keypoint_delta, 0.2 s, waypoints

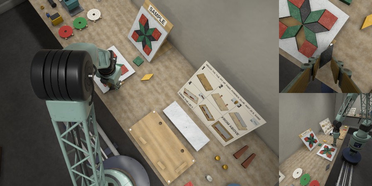R -171 1189 459, 0 100 0, 90 0 -43, 37. Base. Camera 1272, -1 94 33, 100 1 0

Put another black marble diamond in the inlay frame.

R474496534505500492493500509 B501500500
